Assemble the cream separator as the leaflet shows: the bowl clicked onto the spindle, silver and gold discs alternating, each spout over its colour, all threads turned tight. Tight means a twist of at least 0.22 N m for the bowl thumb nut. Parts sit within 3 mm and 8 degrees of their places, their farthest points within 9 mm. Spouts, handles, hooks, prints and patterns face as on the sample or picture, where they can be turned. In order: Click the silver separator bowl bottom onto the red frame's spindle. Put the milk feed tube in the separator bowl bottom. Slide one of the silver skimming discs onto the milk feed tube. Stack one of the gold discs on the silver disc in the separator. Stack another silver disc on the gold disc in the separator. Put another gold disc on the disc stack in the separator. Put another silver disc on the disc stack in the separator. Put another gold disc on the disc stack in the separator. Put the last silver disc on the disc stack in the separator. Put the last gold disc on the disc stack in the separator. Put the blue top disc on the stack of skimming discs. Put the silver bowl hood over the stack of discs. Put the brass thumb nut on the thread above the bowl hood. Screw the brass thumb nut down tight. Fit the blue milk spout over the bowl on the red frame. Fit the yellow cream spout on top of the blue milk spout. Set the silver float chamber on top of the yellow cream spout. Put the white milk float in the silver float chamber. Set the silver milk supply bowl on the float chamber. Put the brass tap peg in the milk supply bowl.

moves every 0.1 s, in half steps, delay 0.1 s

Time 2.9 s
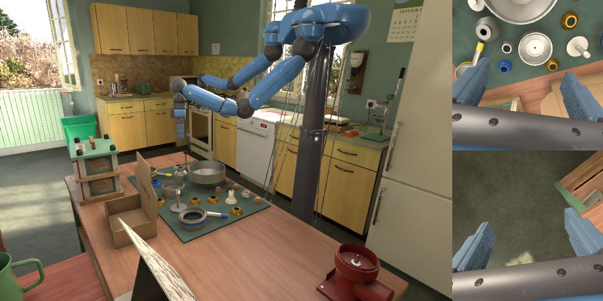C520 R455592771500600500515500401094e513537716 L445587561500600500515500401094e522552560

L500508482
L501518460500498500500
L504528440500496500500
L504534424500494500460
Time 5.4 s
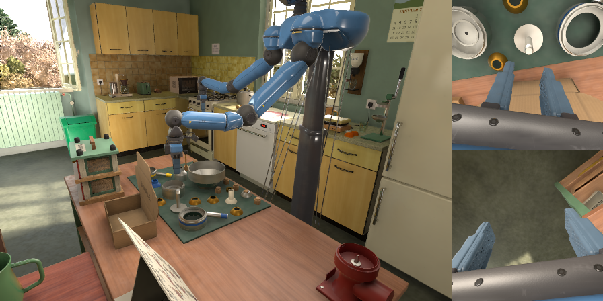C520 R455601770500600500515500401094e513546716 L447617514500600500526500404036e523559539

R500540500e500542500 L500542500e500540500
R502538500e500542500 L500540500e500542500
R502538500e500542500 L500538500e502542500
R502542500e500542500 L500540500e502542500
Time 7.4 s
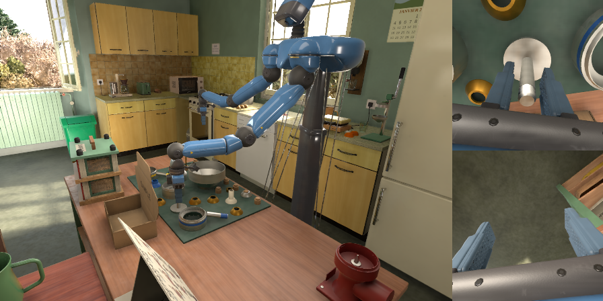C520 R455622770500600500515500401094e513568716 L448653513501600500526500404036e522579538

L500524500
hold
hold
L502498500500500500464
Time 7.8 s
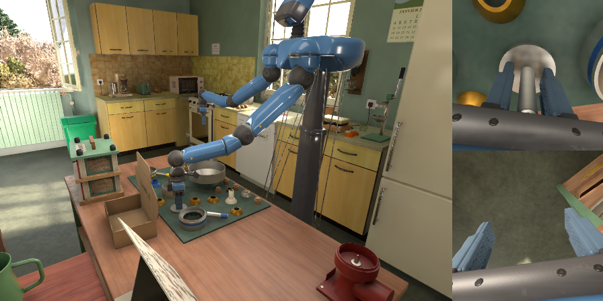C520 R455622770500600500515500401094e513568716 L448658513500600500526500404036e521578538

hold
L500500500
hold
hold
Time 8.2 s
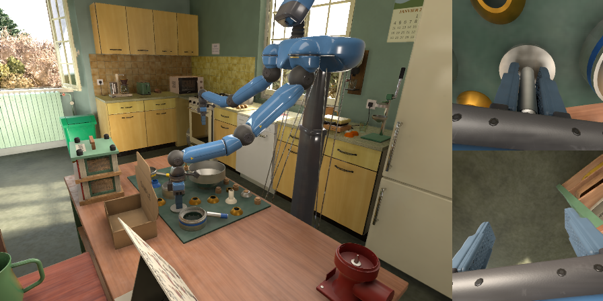C520 R455622770500600500515500401094e513568716 L448658513500600500526500404018e521578538

hold
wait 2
L505474495
L513450490500498500500
L529436479500494500500
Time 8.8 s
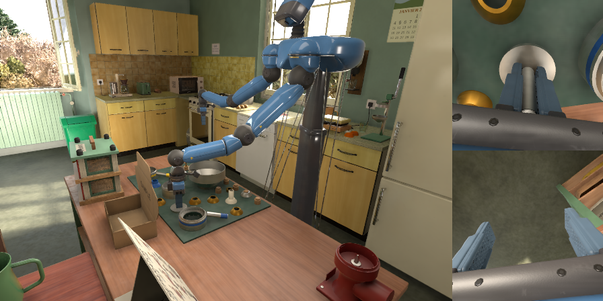C520 R455622770500600500515500401094e513568716 L448656513500600500526500403018e522579538

L544432467500490500500
L562448453500484500500
L578470443500480500500
L584482438500478500500
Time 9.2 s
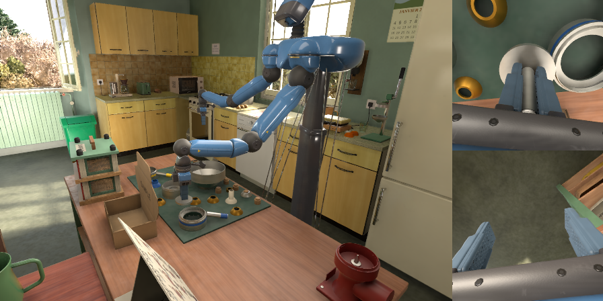C520 R455622770500600500515500401094e513568716 L460642505500600500536500407018e535589536

L583482436500478498500
L583482436500476498500
L585484436500474500500
L584484438500470500500
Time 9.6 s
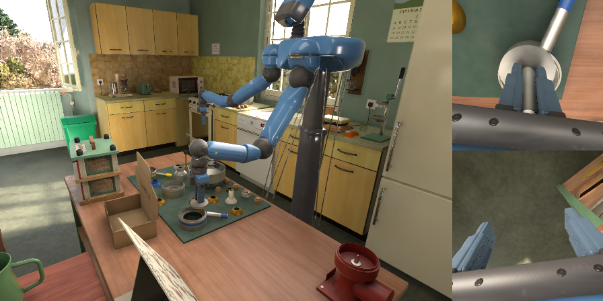C520 R455622770500600500515500401094e513568716 L476638492500600500549500413018e543593533

L584482438500468498500
L585482436500468498500
L583484436498466500500
L580484440498466502500
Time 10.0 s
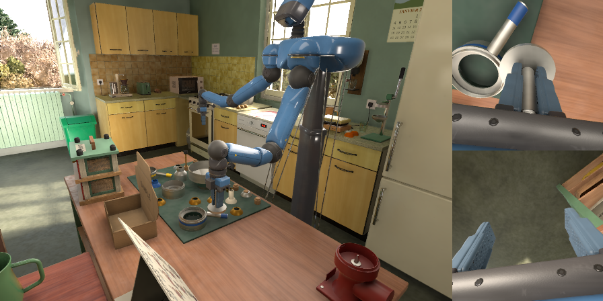C520 R455622770500600500515500401094e513568716 L497634476500600500571501430018e554597529

L580484442498466502500
L576484441496464501500
L574484441496464501500
L574484443496464501500
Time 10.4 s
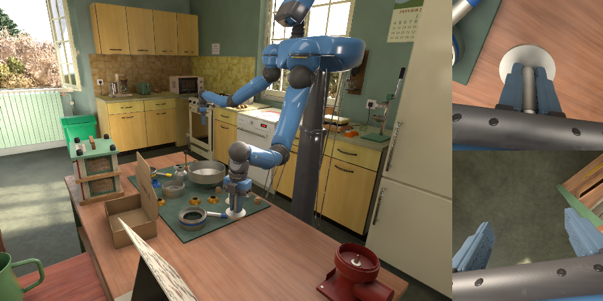C520 R455622770500600500515500401094e513568716 L515631463498600498588501452018e561598525

L574484443496464501500
L574484443498464502500
L576482443498464502500
L578482443498466502500
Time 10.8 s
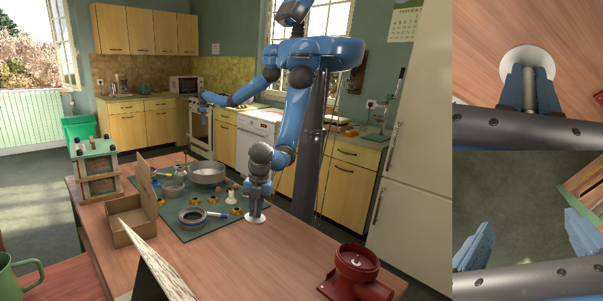C520 R455622770500600500515500401094e513568716 L529628452498600496597501475018e565597521

L580484442498466500500
L582482438500466500500
L584482438502466500500
L584482438504468499500
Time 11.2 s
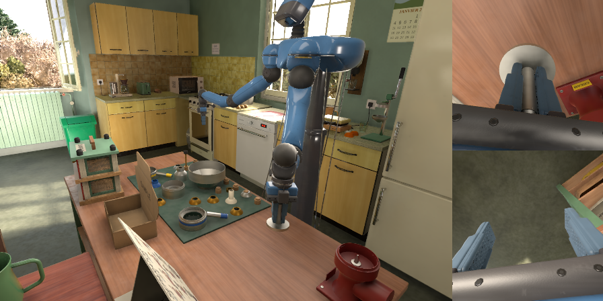C520 R455622770500600500515500401094e513568716 L550624437498600495600502505018e572593511

L584482440504470499500
L582482440504472499500
L582484440506474499500
L584488440504476499500
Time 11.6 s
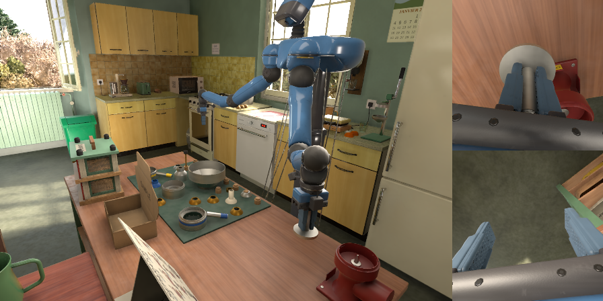C520 R455622770500600500515500401094e513568716 L569621423500600499596501527018e578584498

L584494438500476500500
L582500438498478500500
L580502442498480500500
L564502454498486500500
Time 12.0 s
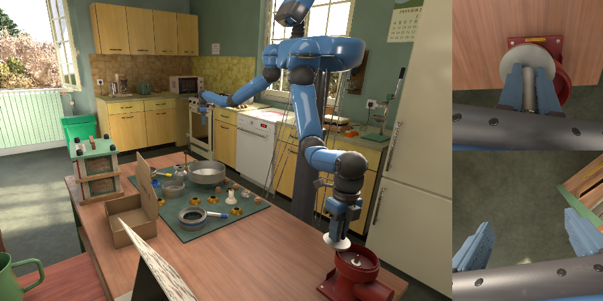C520 R455622770500600500515500401094e513568716 L585620411500600500591500542018e585576490

L544502467500490500500
L522500483
L505498495
hold
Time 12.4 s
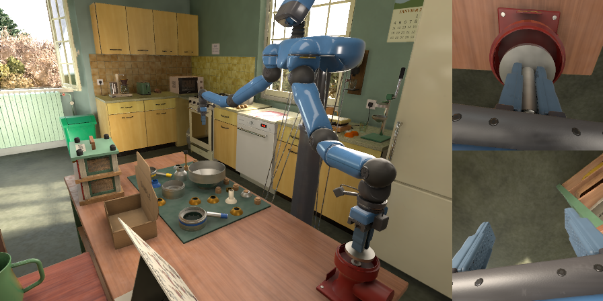C520 R455622770500600500515500401094e513568716 L596621404499600501587500550018e590567483

hold
hold
hold
L500498502
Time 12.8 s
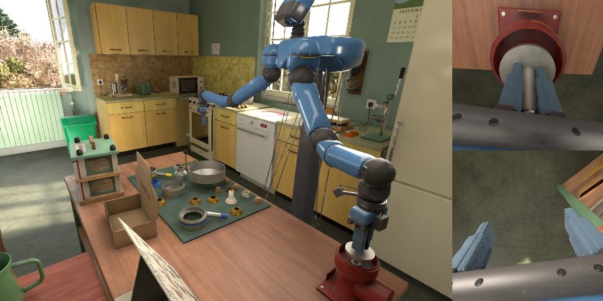C520 R455622770500600500515500401094e513568716 L596621404500600500587500550018e590567483

L497500506
L498508504
L500518502
L500522500
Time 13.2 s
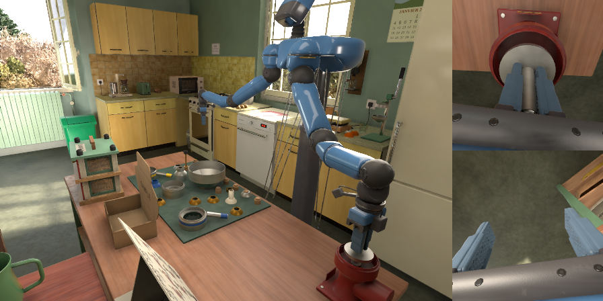C520 R455622770500600500515500401094e513568716 L595624404500600501587500550018e590568484

L500524500
L500514500
hold
hold
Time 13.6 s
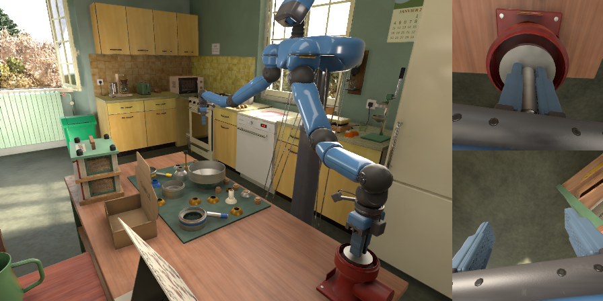C520 R455623771500600500515500401094e513568716 L595626404500600500587500550018e590568484

hold
L500510500500544500500
L500510500500582500500
L500508500500560500500
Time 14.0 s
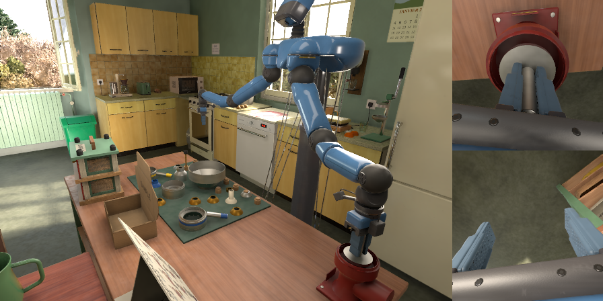C520 R455623771500600500515500401094e513568716 L595626404500600500598500521018e590568484

L500506500500522500500
hold
hold
L498506500500546500500
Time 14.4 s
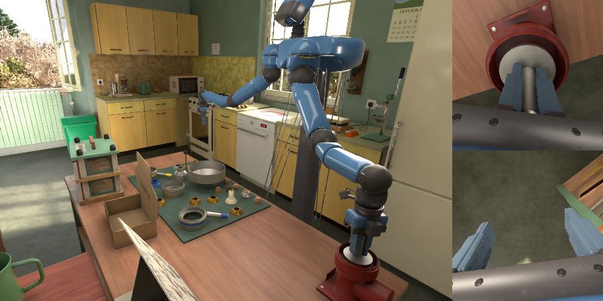C520 R455622770500600500515500401094e513568716 L595626404500600500599500511018e590568484

L498506500500584500500
L500502500500560500500
L498498500
L498498500500506500500
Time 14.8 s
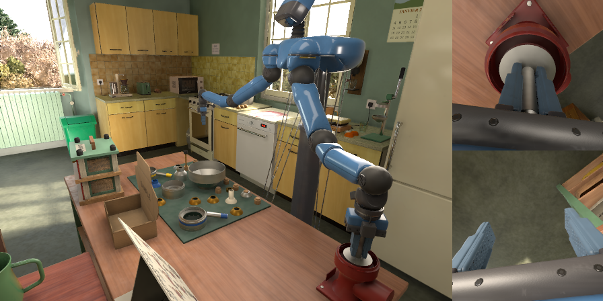C520 R455622770500600500515500401094e513568716 L596627404500600500596500472018e590568484

hold
hold
L498508500500494500500
L498518500500488500500
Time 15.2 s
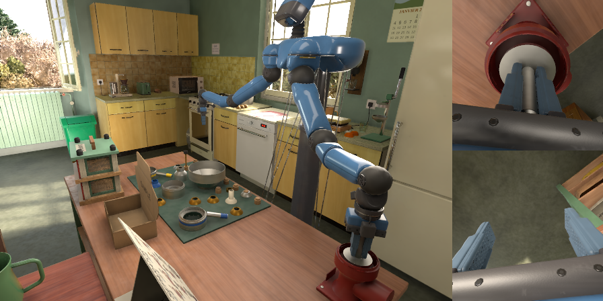C520 R455622770500600500515500401094e513568716 L596628404500600500596500473018e590568484

L498526500500490500500
L498528500
L498536500
L498548500
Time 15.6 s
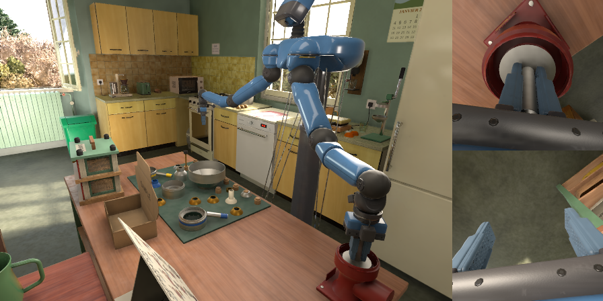C520 R455623771500600500515500401094e513567716 L596630404500600499597500477018e590567483

L498558500
L498568502
L498568502
hold
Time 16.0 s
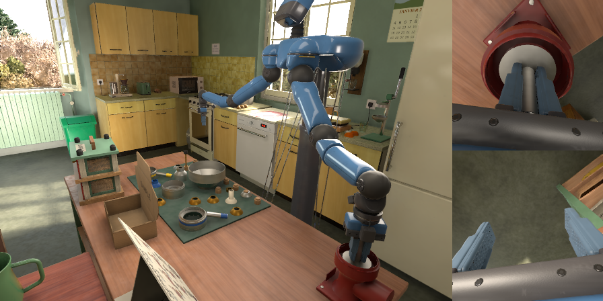C520 R455624772500600499515499401094e513567716 L596631404500600498597500477018e590565482

hold
hold
L498546502
L498524502
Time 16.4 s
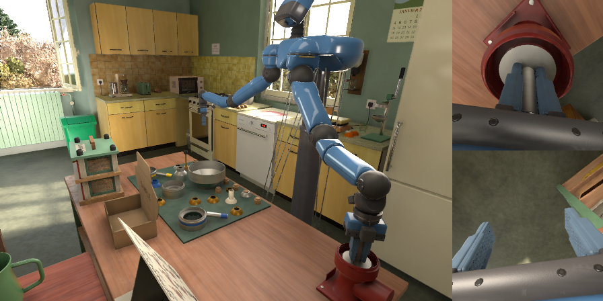C520 R455624772500600499515499401094e513568716 L596631404500600498597500477018e590566482

L498508502
L498496502
L498492502
hold
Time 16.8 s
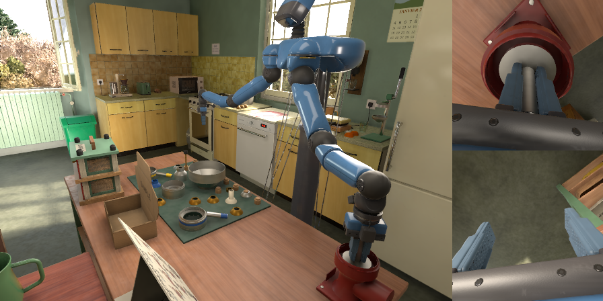C520 R455622770500600500515500401094e513568716 L596631404500600498597500477018e590570485

hold
hold
L498496502504498499518
L498498502
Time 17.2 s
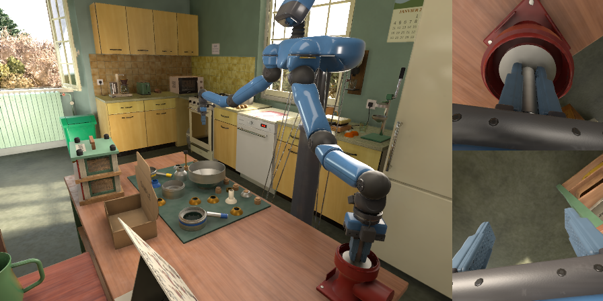C520 R455622770500600500515500401094e513568716 L596631404500600499597500477018e590569485

L498500502
hold
hold
L502500500
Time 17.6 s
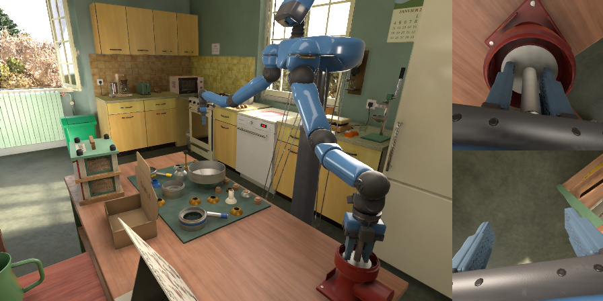C520 R455622770500600500514500401094e513568716 L595631404500600500597500477036e589568484

L502500500500500500500
hold
hold
hold
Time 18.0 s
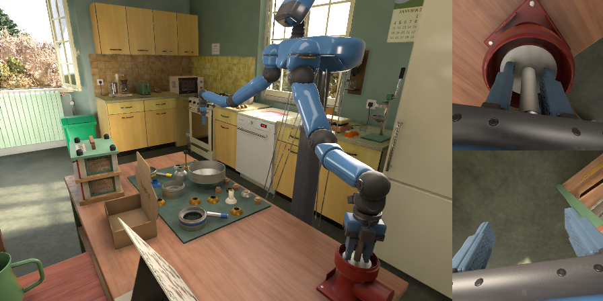C520 R455622770500600500515500401094e513568716 L595631404500600500597500477036e589568484

hold
L500474500
L500444500500500500506
L500418502
L497406508
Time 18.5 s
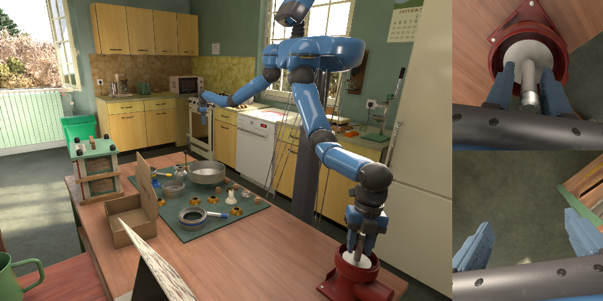C520 R455622770500600500515500401094e513568716 L595620404500600500597500477037e589568484

L492414513
L485434520498502500500
L474464531488502500500
L466490544476502499500
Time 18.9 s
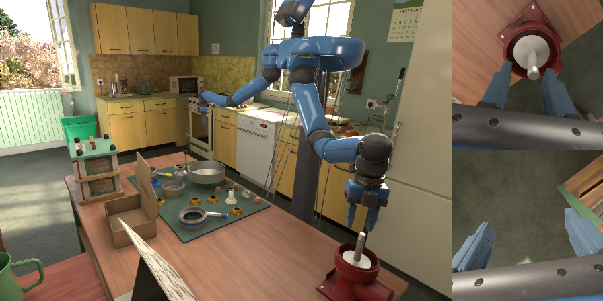C520 R455622770500600500515500401094e513568716 L593605408500600497597499477042e589569485

L456508563474504501500
L446520576478504501500
L441528583484504502500
L439530585490504503500
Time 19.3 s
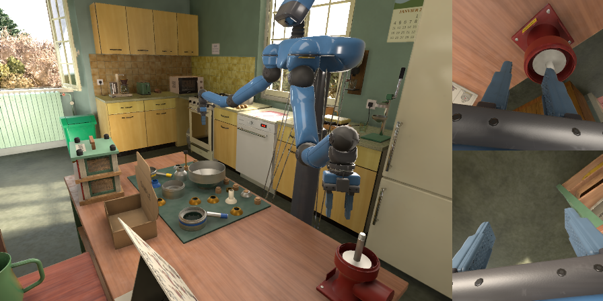C520 R455622770500600500515500401094e513568716 L581608425500597477597495474042e583591507

L441532583494506503500
L441532583496506503500
L441532585499506504500
L441530587501508504500
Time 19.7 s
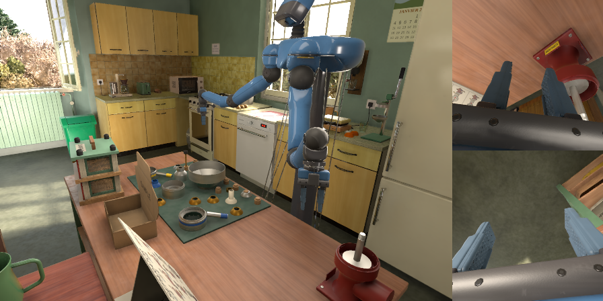C520 R455622770500600500515500401094e513568716 L569614441497596473596495471042e580599521

L441530587504508502500
L441530587506508503500
L441532587506508503500
L443530587508508503500
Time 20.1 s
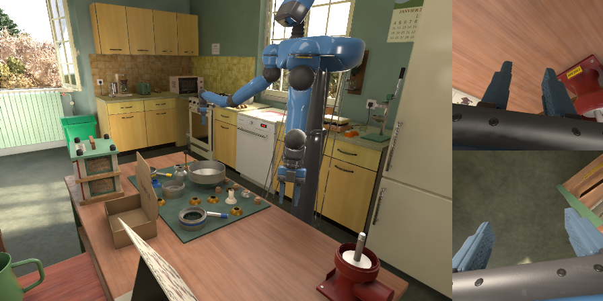C520 R455622770500600500515500401094e513568716 L556620460493597476594498465042e579605538

L443530587510508503500
L443530587510508501500
L443530587510508499500
L442530589512508500500
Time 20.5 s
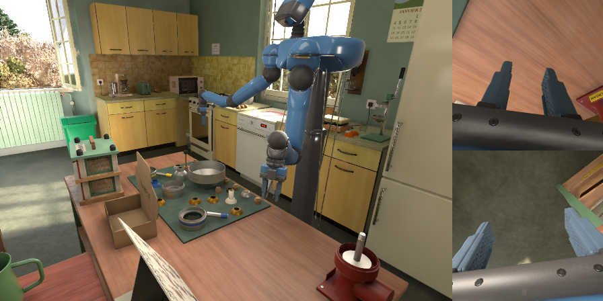C520 R455622770500600500515500401094e513568716 L541628483492598484591501459042e581607553

L442530589512506500500
L443528587512506498500
L443528587510506497500
L444530588511506495500
